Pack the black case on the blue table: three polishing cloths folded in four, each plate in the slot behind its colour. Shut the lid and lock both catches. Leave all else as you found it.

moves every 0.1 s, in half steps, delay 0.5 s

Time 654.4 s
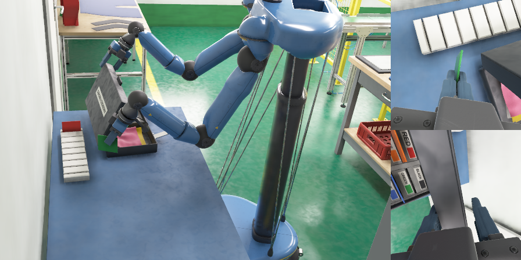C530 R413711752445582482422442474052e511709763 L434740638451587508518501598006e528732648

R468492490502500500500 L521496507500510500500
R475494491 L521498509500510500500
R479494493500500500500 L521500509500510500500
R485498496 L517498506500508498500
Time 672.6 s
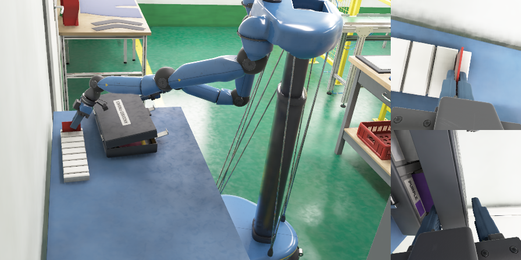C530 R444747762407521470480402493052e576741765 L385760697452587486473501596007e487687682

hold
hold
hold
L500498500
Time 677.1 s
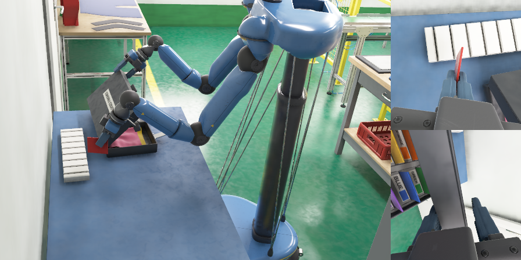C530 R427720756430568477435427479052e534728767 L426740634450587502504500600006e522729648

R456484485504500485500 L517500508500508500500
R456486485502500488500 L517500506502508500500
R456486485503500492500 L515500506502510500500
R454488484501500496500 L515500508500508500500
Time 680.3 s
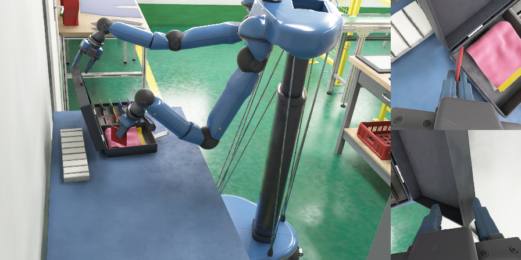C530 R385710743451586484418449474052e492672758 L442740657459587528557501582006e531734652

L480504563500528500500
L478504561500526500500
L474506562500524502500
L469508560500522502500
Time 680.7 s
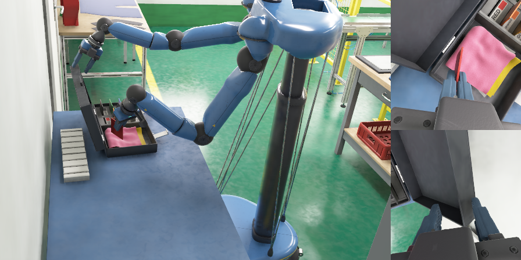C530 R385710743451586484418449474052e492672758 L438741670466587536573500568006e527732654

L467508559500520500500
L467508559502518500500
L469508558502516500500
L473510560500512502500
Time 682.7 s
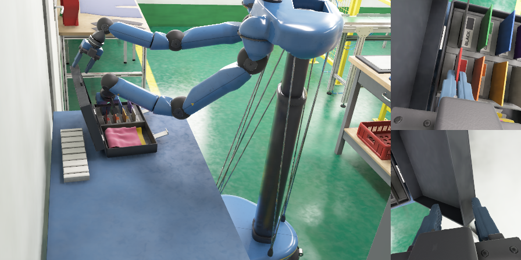C530 R385710743451586484418449474052e492672758 L418751720483587547594501533006e504714673

L498498502506500503500
L498500502506500501500
L498504502
L500506500
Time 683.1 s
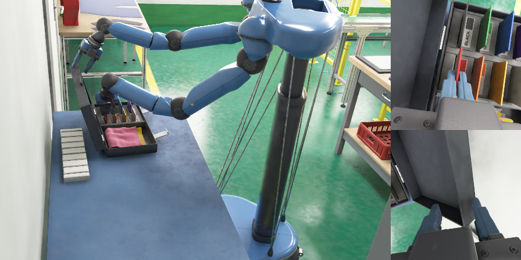C530 R385710743451586484418449474052e492672758 L418750720483586547594500533006e504715673

L502504500
hold
hold
hold
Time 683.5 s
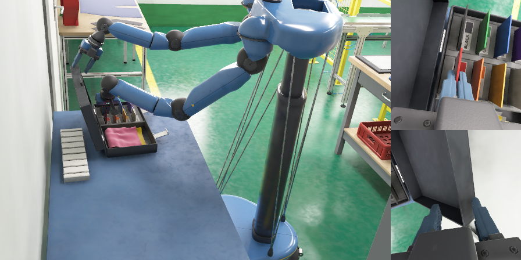C530 R385710743451586484418449474052e492672758 L417751720482584551594500533006e504715672

L498500500
L496502501
L498504500
L500506500
L500510500
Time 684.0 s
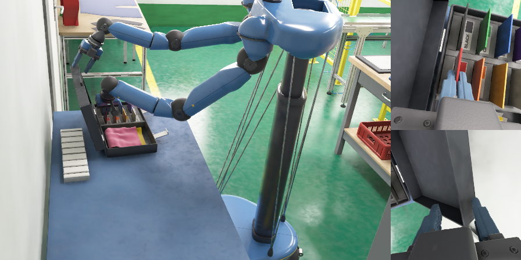C530 R385710743451586484418449474052e492672758 L417751720482584551594500533006e505716672

L500514500
L500518500
L500522500
L500518500
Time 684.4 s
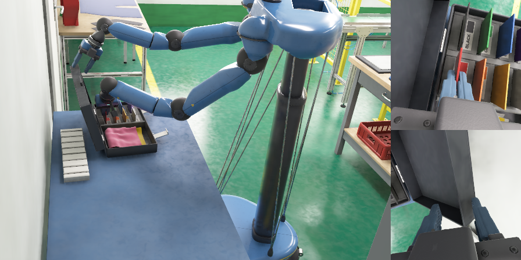C530 R385710743451586484418449474052e492672758 L417753721482584551594500533006e504715672

L500514500
L500510500
L500506500
hold
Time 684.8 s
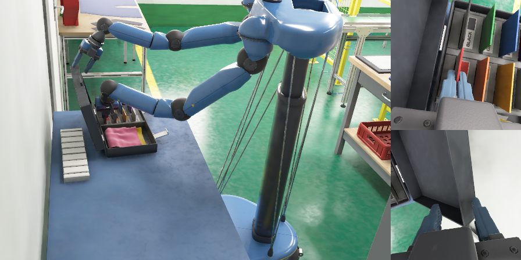C530 R385710743451586484418449474052e492672758 L417756721482584551594500533006e504716672

L500502500
hold
hold
L500502500500500500514
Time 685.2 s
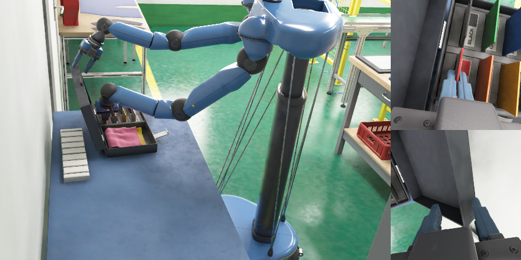C530 R385710743451586484418449474052e492672758 L417759721482584551594500533006e505716672

hold
hold
hold
hold
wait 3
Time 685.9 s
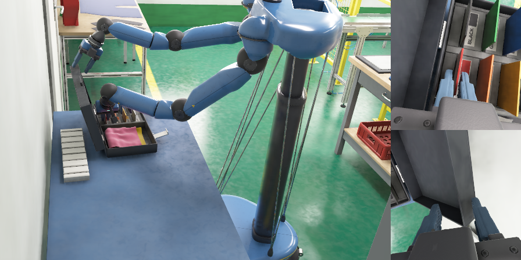C530 R385710743451586484418449474052e492672758 L417759721482584552594500533019e505716672

L502494498
L501488496
L503478492
L506466485
L509456479
L511446472
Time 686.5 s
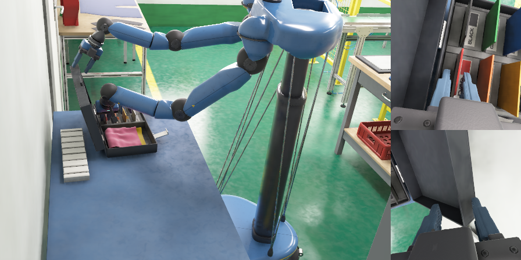C530 R385710743451586484418449474052e492672758 L417759721482584552594500533020e505716672

L507454477
L505478489
hold
hold
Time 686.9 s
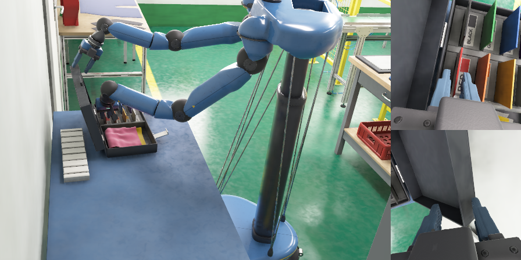C530 R385710743451586484418449474052e492672758 L418753718482584552594500533020e506717671

hold
L500498500
hold
L500496500
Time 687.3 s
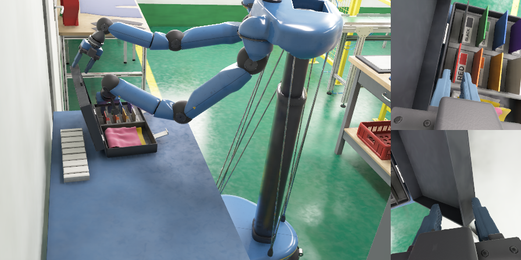C530 R385710743451586484418449474052e492672758 L419746714482584552594500533020e506717669

hold
hold
hold
L510494485500496500500
L520488465500494502500
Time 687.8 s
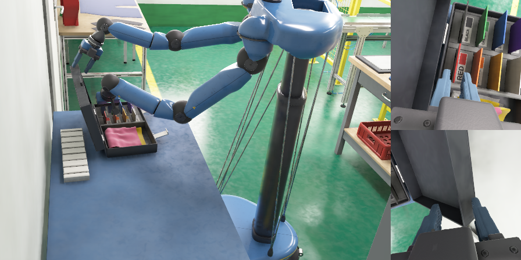C530 R385710743451586484418449474052e492672758 L419746714482584552594500533020e505717669

L529484446502490502500
L538482433502488500500
L542480430502488500500
L540478430502488502500
R496500499500500502500 L540482430502488502500
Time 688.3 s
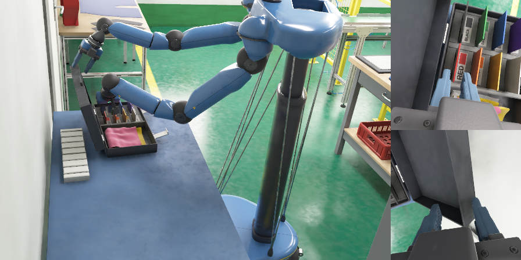C530 R385710743451586484418449474052e492672758 L420745713482584551594500534020e506718669

R490500497499500506500 L542484432502486500500
R483500494497500510500 L546488432502486500500
R481502494496500513500 L548494431502486500500
R483506494496500513500 L548496433502486502500
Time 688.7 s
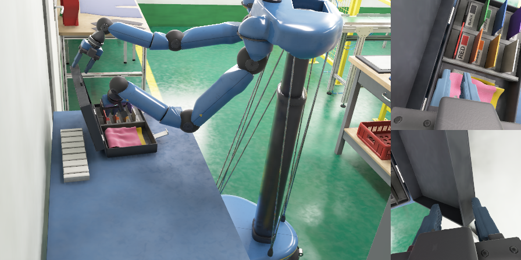C530 R385710743451586484418449474052e492672758 L427741699476583551591500542020e514725663

R483510494497500510500 L550496433502486502500
R485514494497500508500 L550496433502486500500
R485514496497500508500 L548496433502484500500
R487518496 L548496433502484502500
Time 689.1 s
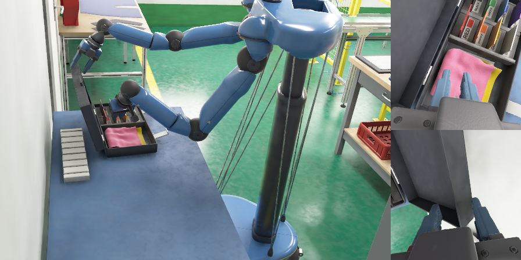C530 R383710742448583483421445474052e492672758 L437737684470582549586501552020e523730657

R487518496 L548496435502486502500
R492514497500500502500 L540496447502490500500
R498510498 L529496462502492500500
R500508500 L516498480
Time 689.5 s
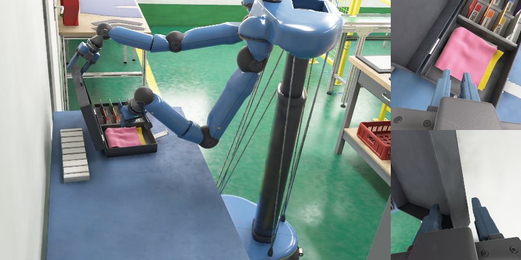C530 R379712741441579481425438476052e493674758 L447736668463580547579501561020e533735652

hold
hold
hold
L500500500
